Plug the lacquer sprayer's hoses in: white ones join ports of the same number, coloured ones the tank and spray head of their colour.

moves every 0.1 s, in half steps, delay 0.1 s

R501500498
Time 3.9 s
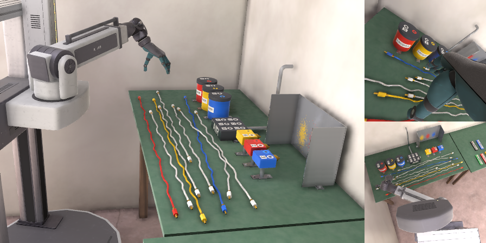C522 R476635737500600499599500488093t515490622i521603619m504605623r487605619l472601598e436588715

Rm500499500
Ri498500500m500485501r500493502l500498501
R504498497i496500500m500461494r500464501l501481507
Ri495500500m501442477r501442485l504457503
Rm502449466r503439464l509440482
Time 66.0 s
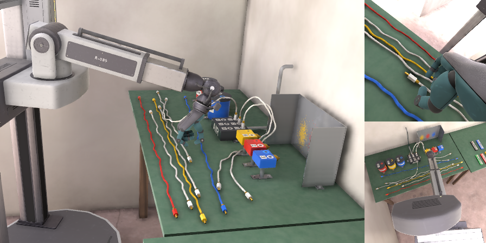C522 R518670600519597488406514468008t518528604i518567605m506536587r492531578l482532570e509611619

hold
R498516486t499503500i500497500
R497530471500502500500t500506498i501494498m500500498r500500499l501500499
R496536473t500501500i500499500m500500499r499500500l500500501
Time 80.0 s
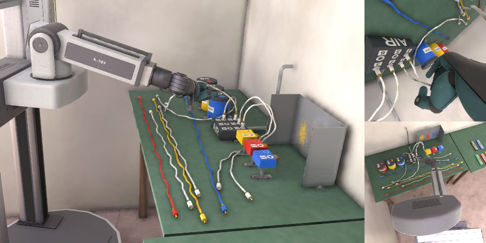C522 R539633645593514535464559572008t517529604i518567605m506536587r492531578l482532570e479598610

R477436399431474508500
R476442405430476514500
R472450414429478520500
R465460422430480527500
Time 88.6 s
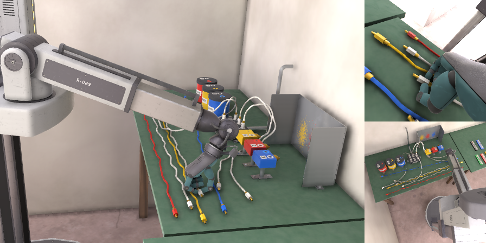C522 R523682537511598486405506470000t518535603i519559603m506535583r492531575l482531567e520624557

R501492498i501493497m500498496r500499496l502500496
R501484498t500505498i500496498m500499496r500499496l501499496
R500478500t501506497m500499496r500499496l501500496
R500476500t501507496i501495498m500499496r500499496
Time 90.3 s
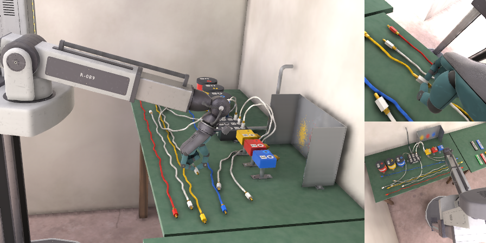C522 R519669559523597499407521469000t518536605i519557603m507532572r492529565l483531558e506607571

R497480586549500464500t502518487i503487491m500500499r499500498l501500500
R503478582549502464500
R511480580549506464500
R518480576551510465500
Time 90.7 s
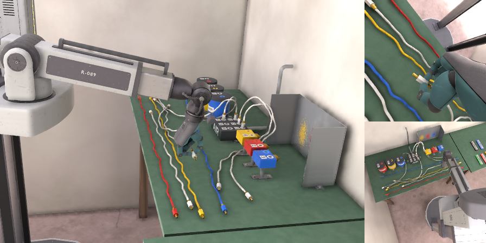C522 R519664579547583530417553482000t518537605i519557603m507532571r492529565l483531557e492602571

R522480576552514468500
R525480575551518470500
R525480575552520472500
R526478578553522475500
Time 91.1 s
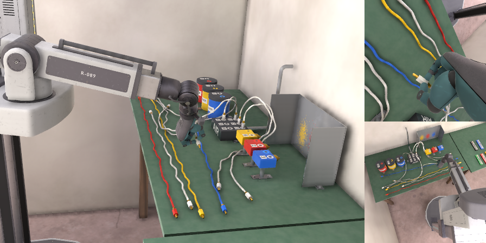C522 R525659598568555549431571514000t518537605i519557603m507532571r492529565l483531557e484605571

R527478581553524480500
R527478585554526482500
R527476588554528487500
R529474593554530491500
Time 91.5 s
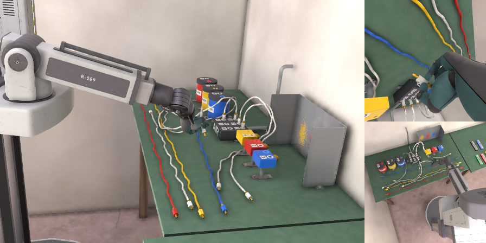C522 R530653616583526550448567553000t518537605i519557603m507532571r492529565l483531557e479612578

R532472597551530497500
R534472602552530499500
R535470607552530504500
R538470607549528509500
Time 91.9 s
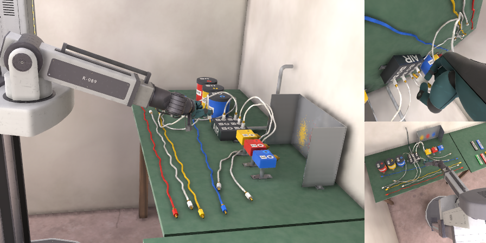C522 R539645641594508533466537587000t518537605i519557603m507532571r492529565l483531557e479619594

R550478601545526514500
R563490588541526516500
R568520557534524517500
R563548527524522519500
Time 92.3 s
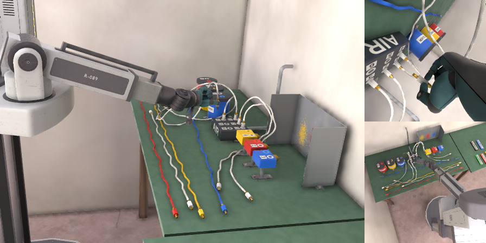C522 R549643658598511519480510598000t518537605i519557603m507532571r492529565l483531557e486624613

R551556510513514513500
R534548504t502518486i503487492m500500499r500500498
R519530498501502503500
hold
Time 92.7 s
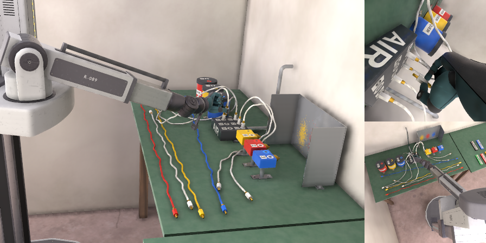C522 R558654660598517512488500599000t518537605i519557603m507532571r492529565l483531557e493632617

hold
hold
hold
hold
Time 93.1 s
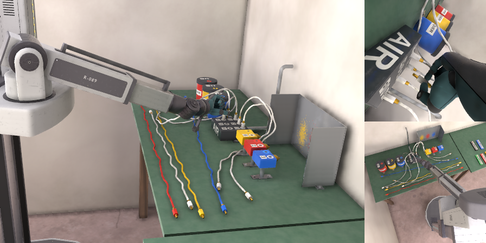C522 R558654660598517511488500599000t518537605i519557604m507532570r492529565l483531557e493632617

hold
R501502498
R503514495
R502528492
R501528494
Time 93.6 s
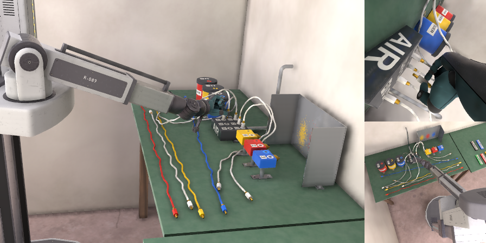C522 R559656660598517511488500599000t518537605i519557604m507532570r492529565l483531557e493634616

R501520498
R502510501
R500508500
R501508498
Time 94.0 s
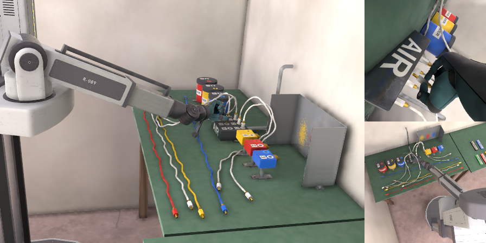C522 R559660660598517511488500599000t518537605i519557604m507532570r492529565l483531557e493637616

R501508498
R502506501t501518485i502488493
R501506503
R501506503
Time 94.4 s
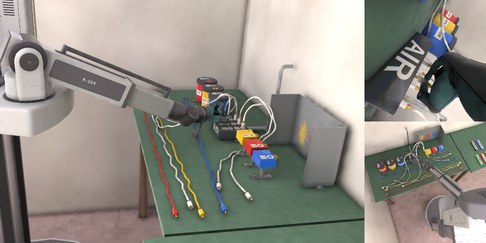C522 R559662660598517511488500599000t518537605i520557604m507532570r492529565l483531557e493638617

hold
hold
hold
R500504496t504525477i502480484m500500501l500500501
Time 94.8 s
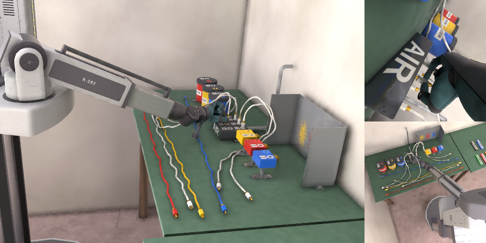C522 R559662661598517511488500599000t517537605i521557604m507532570r492529565l483531557e493639617

R499508493t506530467i504474475
R502512492t506531466
R505516491t507532466i507473474m500500499l501500500
R505516494
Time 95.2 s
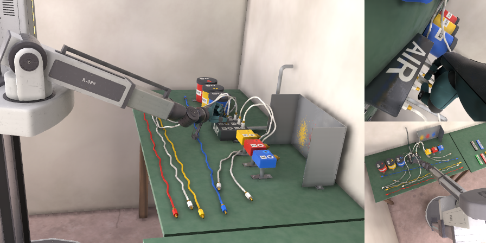C522 R559663660598517512488500599000t517538605i519558604m507532571r492529564l483531557e494640616

R505518494t507531467
R505522494
R505524494t508529471i509471470
hold
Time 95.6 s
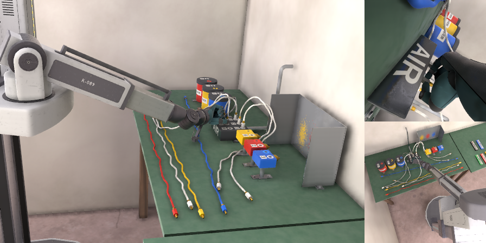C522 R559665659598517512488499599000t515540604i519560604m507532570r492529564l483531557e494642616

R504516496
hold
hold
R504508497t508526476i508471475r500500498
R501498498t507522480i506474479m500500499l500500499
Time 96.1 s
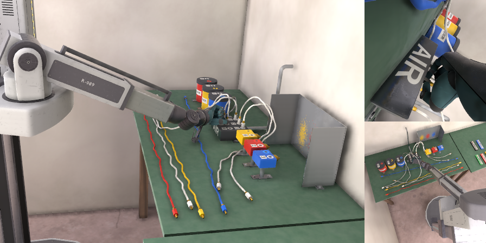C522 R559665659598518512488499599000t514541604i519561604m507532570r492529564l483531557e494642616

R503490499t506519485i505477484m500499498r500499497l500500498
R504482500t505515488i504480488m500499497l500500498
R506476501t503511491i503485492r500499497
R508474502t500507494i501491495m500500499
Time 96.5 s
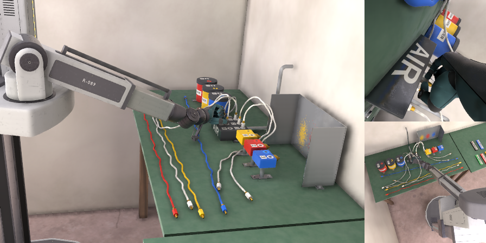C522 R559663660598518511488501599000t520538605i519558603m507531567r493528561l483531554e493640617

R508478502t498506495i501492496m500501501r499500500l501500500
Rt498506496i501494498m500501502r499501501l501500501
Rt500504498i501497499m500501502l501500502
Ri500497500m500501503r500501501l501500504
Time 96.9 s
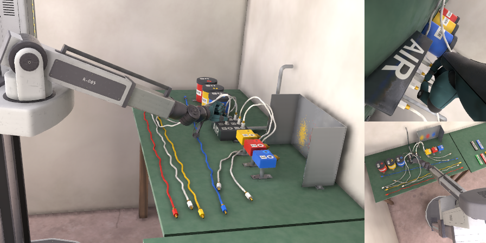C522 R559661660598517511488500599000t519538604i520555602m507532569r492528562l483531555e494638617

Rt499503499i500498500m500501504r500501502l501500504
Rm500501504r500501502l501500504
Rt499504498i500497499m500501505r499501503l501500505
Rm500501506r499500504l500500506
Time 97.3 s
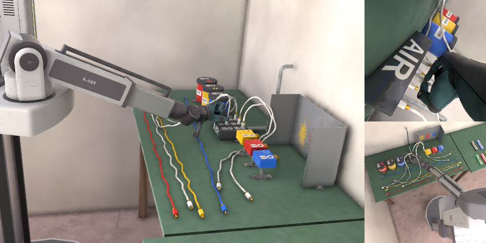C522 R559661660598517511488500599000t518538604i519555602m507533573r492529566l483531559e494638617

Rm500501506r499500505l500501506
R506500496m500501505l500501505
R506504496m500501504r500501502
R506506496l501500503
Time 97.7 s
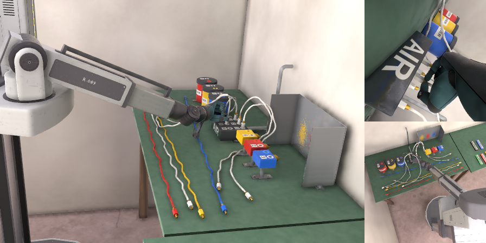C522 R559662660598517512488500599000t518538604i519556602m507534580r492530572l482531564e494638617

R509508496r500500501
R509510496
R510512494
hold
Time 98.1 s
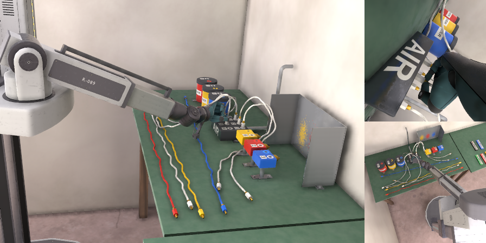C522 R559662660598517512488500599000t517539603i519556602m507535581r492530574l483531566e494639617

hold
R504506496m499500501r500500499l500501501
R502500496500500500500t501500499i500499500m499500502r500501500l500501502
R501498498t501495502i499506502m500501503r500501502
R496498496t500490501i498510503m500501503r500501503l500501502
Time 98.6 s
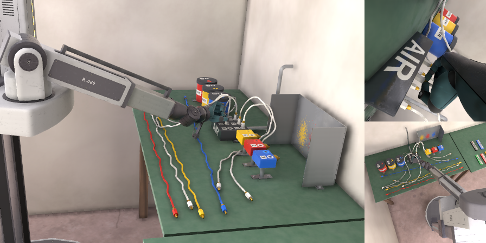C522 R559662660598518512488499599000t517538603i519557603m506535583r492531575l482532567e494638617

R470494494t499490501i498510502m500501503l500501502
R436490490t500494500m500501503l500501502
R408482487i500502500l500500503
R395470485l500500502
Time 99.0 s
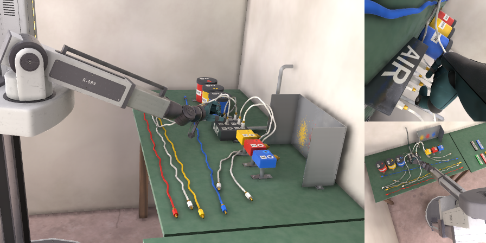C522 R550660659598517512488500599008t517528604i518567605m507536586r492531578l482532569e482636615

R405444488
R426422496497498496500
R450428511480488481500
R464446522463476463500
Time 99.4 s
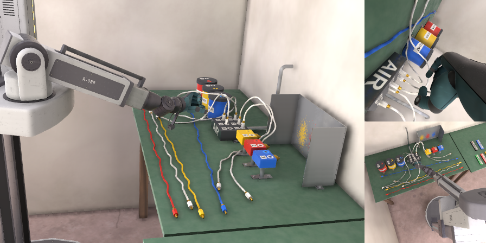C522 R529646659598512514485507599008t517528604i518567605m507536587r492531578l482532570e465623613

R473472527454468454500
R472490529448466452500
R469498527449466454500
R465498525449466454500
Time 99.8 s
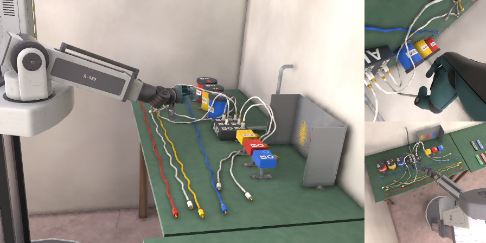C522 R523641665593490535473544585008t517528604i518567605m507536587r492532578l482532570e464620613

R463500524452464453500
R462498526452462453500
R461498528453462452500
R460496527455462452500
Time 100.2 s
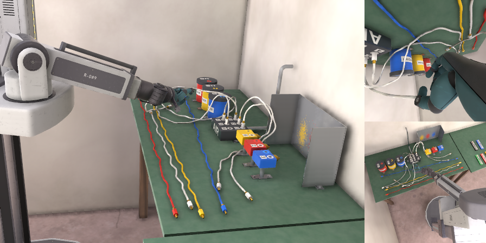C522 R514640672574478564476580555008t517528604i518567605m507536587r492532578l482532570e462617614

R459494528455462452500
R457492532457460452500
R456492534459458452500
R456492534459458452500
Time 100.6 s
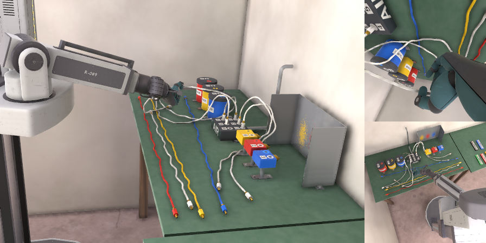C522 R503640680543482589499598520008t517528604i518567605m507536587r492532578l482532570e459612618

R454492537460456451500
R455490540460456451500
R454492542462456452500
R452496543462454452500
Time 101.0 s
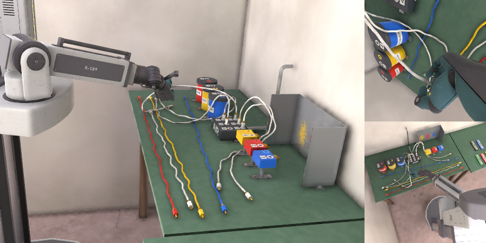C522 R492638689508502600534594495008t517528604i518567605m507536587r492532578l482532570e456605626

R453502544463454452500
R453506544463454452500
R456516538461454453500
R462526530459454452500
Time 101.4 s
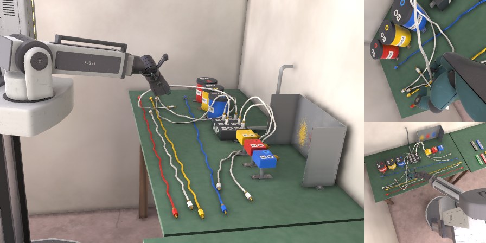C522 R480641698480533592568573489008t517528604i518567605m507536587r492532578l482532570e451601637

R472534515458456454500
R481538502455458455500
R483544494453458456500
R483550489452458458500
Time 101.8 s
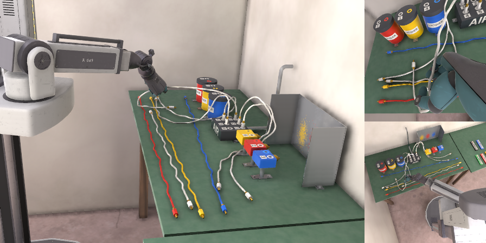C522 R474650700470569566591542497008t517528604i518567605m507536587r492532578l482532570e446601647

R485558495453458460500
R489564504455460464500
R491562509466468474500
R492552512477480484500
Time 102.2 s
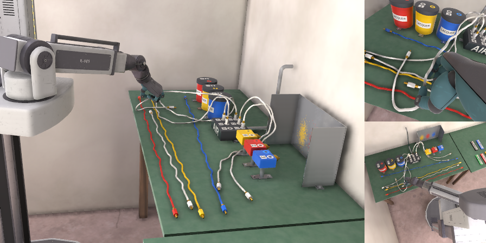C522 R471664699479593530597517516008t517528604i518567605m507536587r492532578l482532570e442609656

R496528507487490494500t500500499
R499508502
Ri500499500
hold
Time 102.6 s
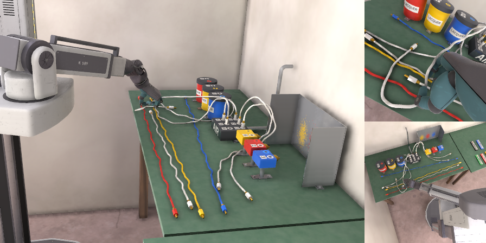C522 R470669700481596522597514522008t518529603i518567605m507536587r492532578l482532570e441611659

R502502501t500501500i500498500
R506518514i500499500
R509534527503500499500t501509497i502490496m500499498r500499498l501500499
R507544526t502518493i504482490m500498496r500499496l501499496
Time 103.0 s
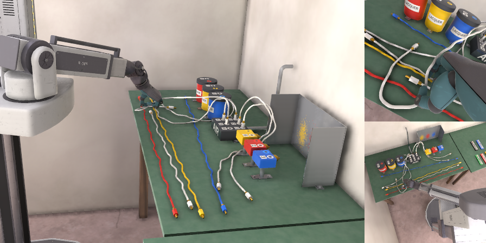C522 R471673703481596522597514522004t518531603i518565605m507536587r492531578l482532570e442615662

R504546515t502522489i505478485m500498496
R502536505t502516493i502485491m500498496r500499496l502499496
R501526498500500500500t502510496i499492497m500498496r500499496l502500496
R501514498t501505499i500497500m500498496r500499496l501500496
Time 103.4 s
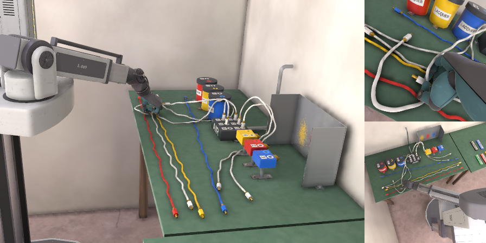C522 R471680705481596523597514522000t518539599i520555598m507533581r492530573l483531565e443621664

Rt500502502i499500503m500499496r500499496l501499496
Rt500498504i499503505m500499496r500499496l500499496
Rt500497504i499503505r500499496l500500498
Rm500501500r500501499l500501503
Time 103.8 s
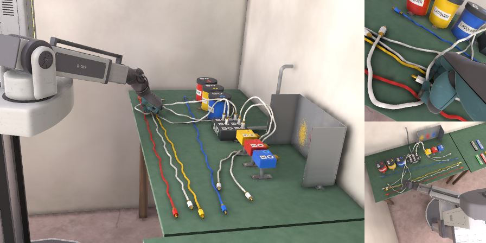C522 R471680705482596523597513521000t518539600i520556599m507532577r492529569l483530560e443621664

Rt500498504m500502504r499501503l500501506
R498512499m500501503l500500503
R499496497t500497504i499505505m500501503r499501503l500500502
R500480496t500493504i498509505m500501503r500501503l500500502
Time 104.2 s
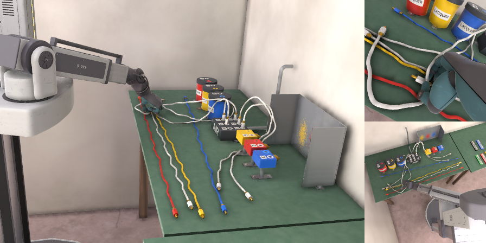C522 R471679705482596523597513521000t518538602i519557601m507533580r491530573l483531563e443620664

R498470490t500491504i498509504m500501505r500501504l500500503
R495464479t500492503i499507502r500501504
R494464472t500494500m499501503l500501503
R496468473i500503500m499501502l499502505
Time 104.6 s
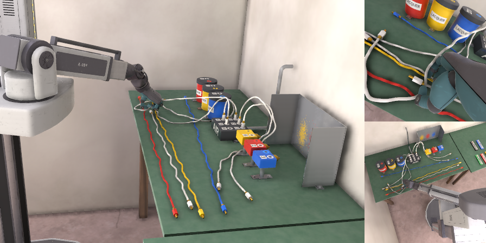C522 R470673702481596523597514522007t518528605i518567605m507535585r491531577l483531566e441614660

R497482483m500501502
Rm500501501
Rt499503499i500497499l500500501
Rt500508498i501491497m500499497r500499496l501499498
